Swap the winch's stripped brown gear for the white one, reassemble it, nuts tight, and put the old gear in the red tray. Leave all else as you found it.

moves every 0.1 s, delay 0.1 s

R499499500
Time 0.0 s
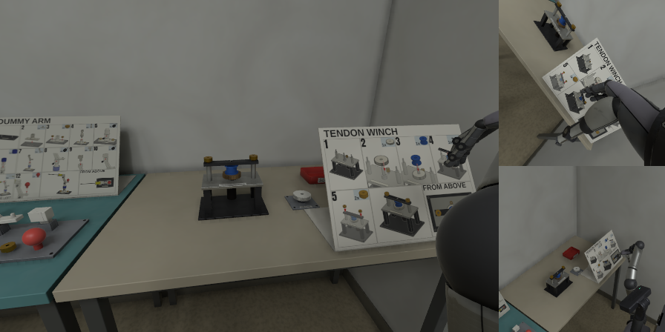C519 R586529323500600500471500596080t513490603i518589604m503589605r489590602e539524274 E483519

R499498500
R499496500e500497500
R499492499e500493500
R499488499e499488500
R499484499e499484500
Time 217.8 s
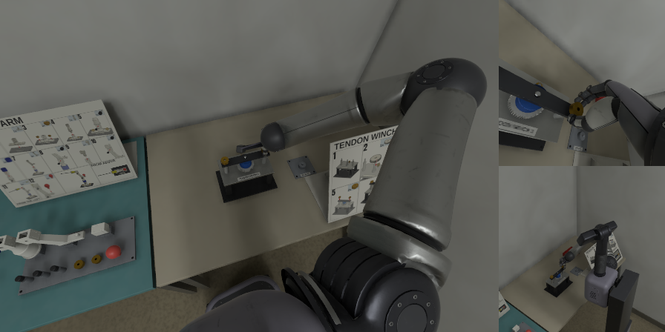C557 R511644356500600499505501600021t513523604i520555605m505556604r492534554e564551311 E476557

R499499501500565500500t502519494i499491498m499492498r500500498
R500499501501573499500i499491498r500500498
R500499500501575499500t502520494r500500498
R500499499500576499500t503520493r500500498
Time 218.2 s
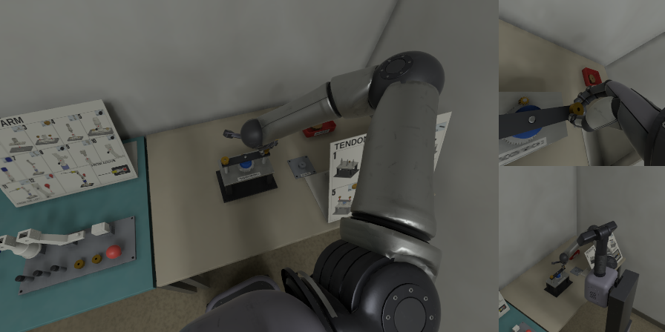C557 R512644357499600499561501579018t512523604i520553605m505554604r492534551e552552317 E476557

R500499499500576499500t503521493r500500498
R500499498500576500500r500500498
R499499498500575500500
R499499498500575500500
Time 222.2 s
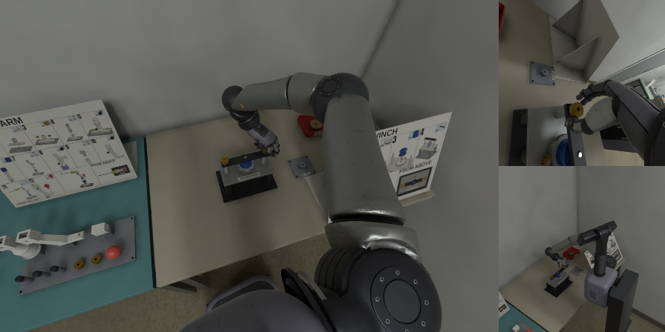C557 R512644357500600501592500460038t512514604i520565605m505564605r491534555e537564322 E476557

R499498498500427499500
R499498498500427499500
R499499498500427499500
R499499498500427499500
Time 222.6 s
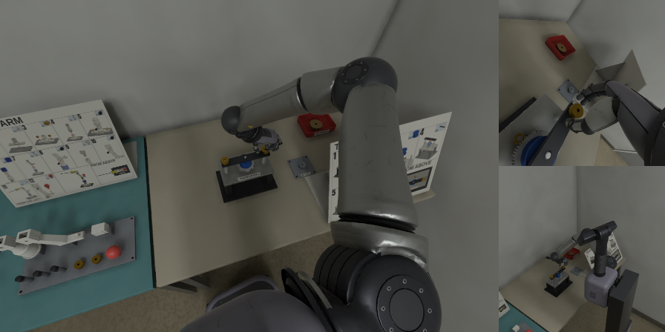C557 R512644357500600501592500540038t512514604i520565605m505564605r491534555e543556320 E476557

R498499498500426499500e545489484
R498499498500426499500
R498499498500435499500
R499500498500450500500
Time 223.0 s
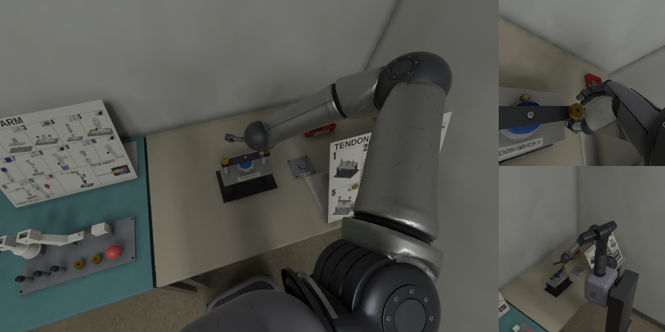C557 R512644357500600501543500590038t512514604i520565605m505564605r491534555e556551315 E476557

R499500498500468500500
R499500499499483500500
hold
hold
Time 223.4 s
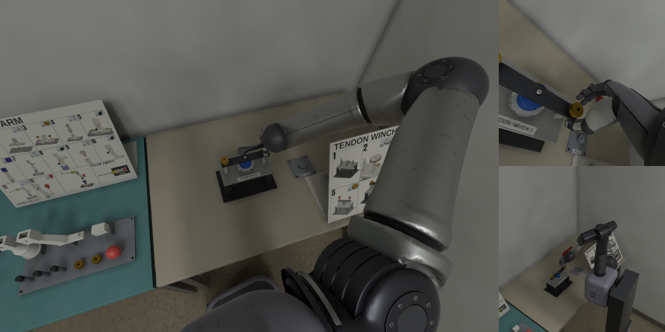C557 R511644356500600500497500600038t512514604i520565605m505564605r491534555e565551311 E476557

hold
hold
R500499499500502500500t500504500i500497500m500496500
R500499499500504500500t500512500i500489500m500488500
R499500499500505500500t500512500i500489500m500488500
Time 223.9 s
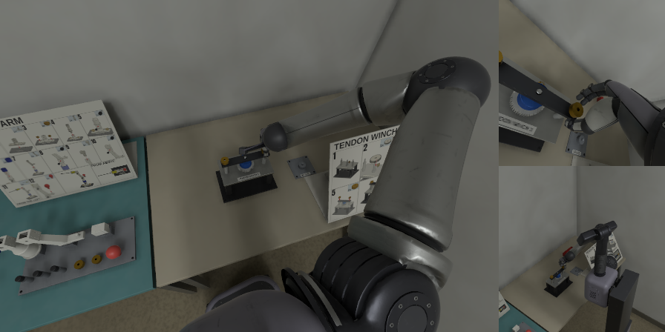C557 R511644357500600500497500600037t512514604i520564605m505564605r491534555e565551311 E476557

R499500499500505500500i500490500m500495500
R499500500501506500500t500499500i500496500m500499500
R499500500500511500500t501504499i500499500m500496499
R499500500500529500500t502513496i499496498m500492497r500500498e482503510
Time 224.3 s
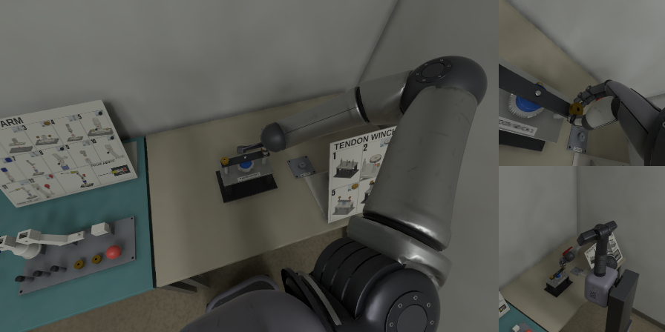C557 R511644357500600500502500600020t512522605i520554605m505556606r491534555e564551311 E476557

R500499500500549500500t502517495i499495498m500491496
R499499499500565500500r500500497
R499499499500572499500t502518495i499494499m500491497
R499499499500574499500t502520493i499493498m499490496r500500498
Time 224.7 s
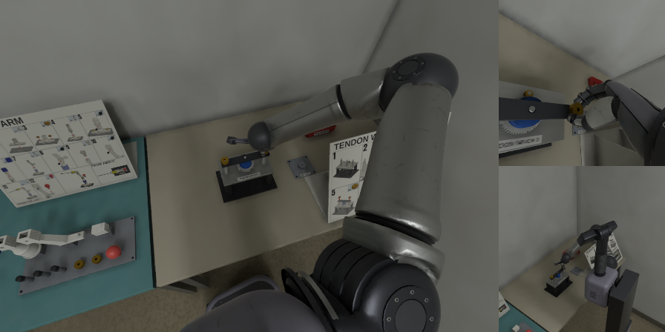C557 R511644357499600499535501594018t513523604i520553605m505554605r491534554e556552315 E476557

R499499499500575499500t502522493i499492498m499489496r500500498
R499499499500575499500t503522492r500500498
R499499499500575500500r500500498
R499499499500575500500r500501498
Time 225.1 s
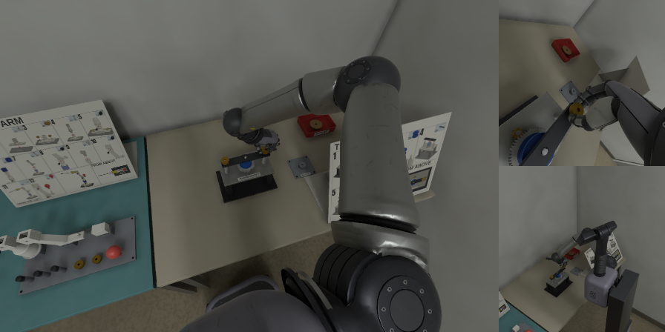C557 R512644357500600500592500538017t512523604i520552605m505554605r491534551e542556320 E476557

R499499499500576500500
R499499499500576500500m500488495r500501498
R499499499500575500500
R499499499500575500500
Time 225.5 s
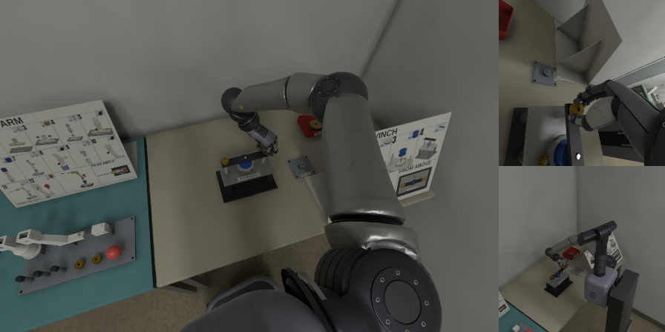C557 R512644357500600500585500447017t513524604i520553605m505554606r491535549e536565322 E476557

R499499499500574500500t502520493i498492497r500501499
R499499499500575500500
R499499499500575500500
R499499500500575500500
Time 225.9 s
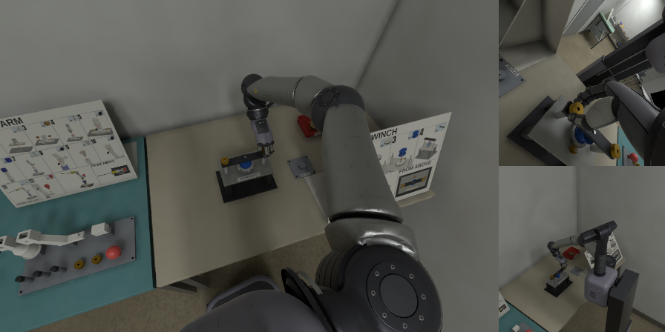C557 R511645356500600500518500402017t513524604i520553605m505554606r491536547e539571322 E476557

R499499500500575500500
R499499500500575500500
R499498500500575500500
R499499500500575501500
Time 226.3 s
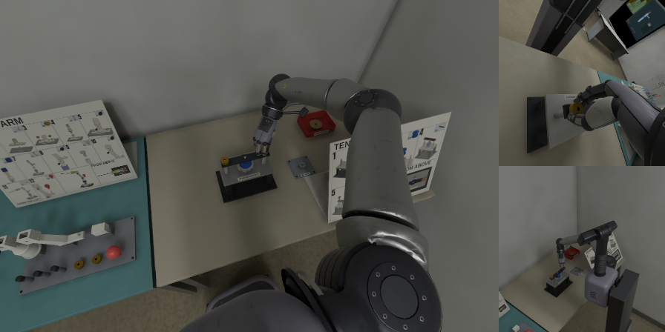C557 R511645357501600500440501420017t514524604i520554605m505554606r491536547e554570319 E476557

R499499500500571501500
R499498499500552502500
Rt499520493
hold
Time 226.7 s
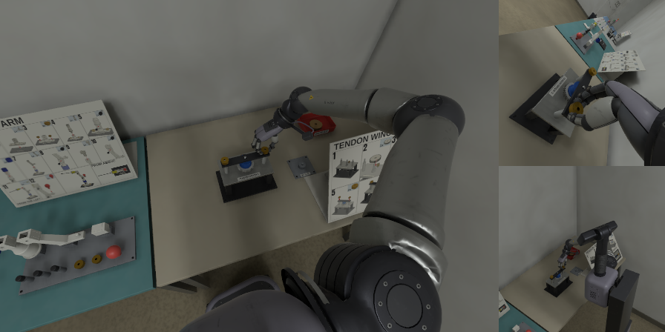C557 R511645357501600499401501485017t514524604i520554605m505554606r491536547e571566310 E476557

R498499500500503500500
hold
hold
hold
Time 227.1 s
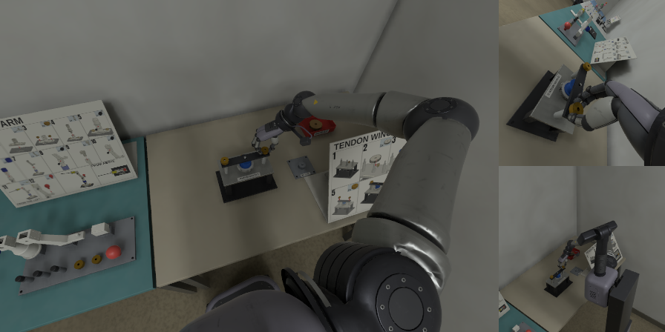C557 R511644356500600499400500496017t513524604i520553605m505554606r491536547e573566309 E476557

R499498500502496499500t500511497i499496499m500494498
R499498500503490499500t501500500i500499500m500499500
R499498500502471499500t500498500i500502500m500501500
R499499500501451499500t500498500i500503500m500503500
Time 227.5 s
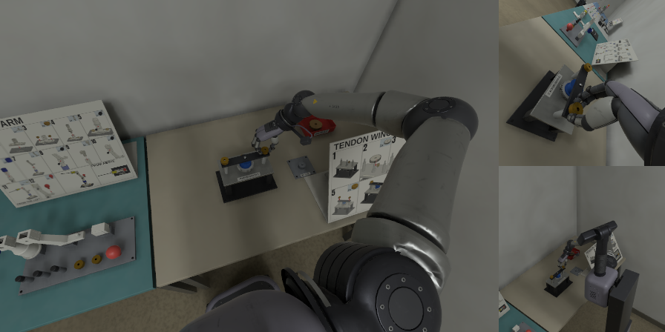C557 R511644357500600501400500490019t514522605i520554605m505555606r491536547e573565309 E476557

R499499500500435499500t499497500i500504500m500504500
R499500499500429499500t499493500i500507500m500509500r500499502
R499499498500427499500t499493500i500509500m500508499r500498505
R499499498500426499500r500498506
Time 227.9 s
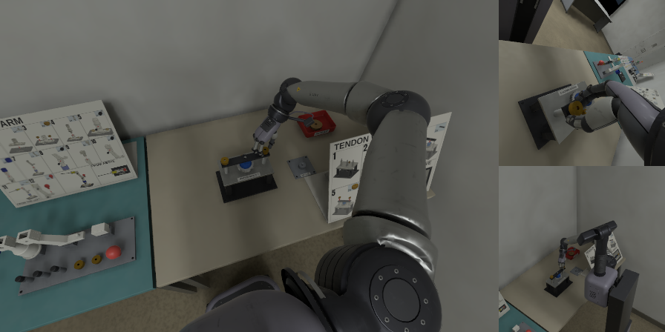C557 R511644357501600502429502430030t513518605i520561605m505561606r491536548e561568316 E476557

R499498498499426498500i500503500r500499505
R499499498499426498500r500500504
R499499499499426498500i500499500
R499499499500426498500
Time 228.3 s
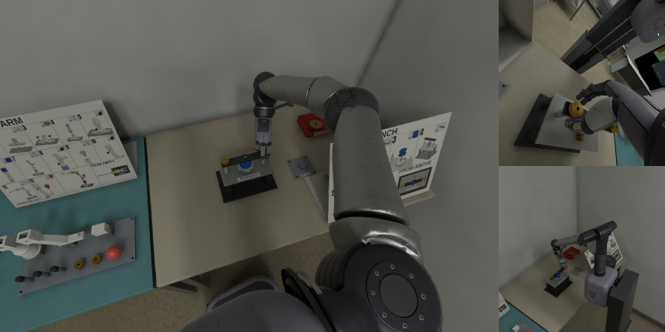C557 R511644356500600502503502400038t512514604i520565605m505565605r491534554e544571321 E476557

R500498499500426498500
R500498499501426498500
R500499499500426498500
R500499499500427498500
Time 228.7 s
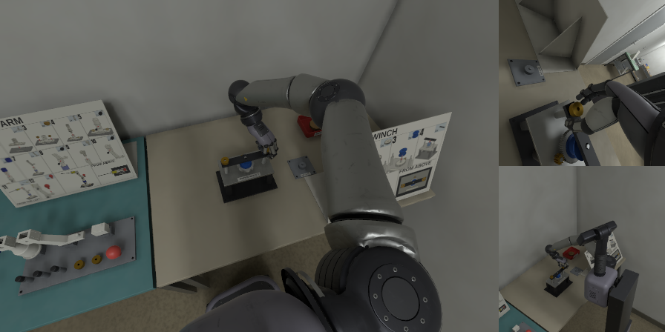C557 R512644357500600502575502434038t512514604i520565605m505565605r491534555e537567322 E476557

R499499499500427498500
R499498499500427498500
R499498498500427498500
R499499498500427499500
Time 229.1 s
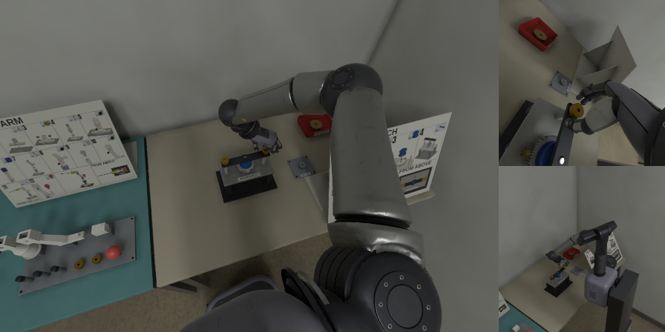C557 R512644357500600502599500510038t512514604i520565605m505565605r491534555e539559321 E476557

R499499498500427499500
R498499498500426499500
R498499498500426499500e548490482
R498499498500429499500
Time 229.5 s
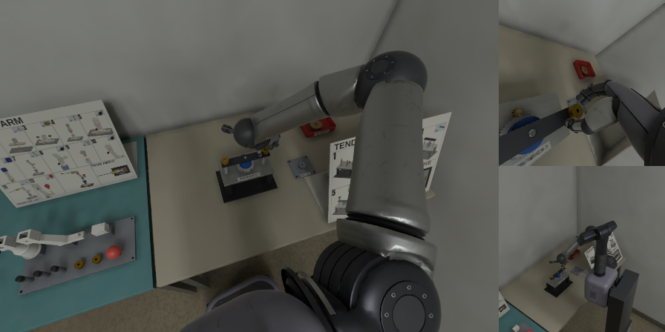C557 R512644357500600502561499580038t512514604i520565605m505565605r491534555e550552317 E476557

R499499497499442499500
R499500498499458500500
R499500499499476500500
hold
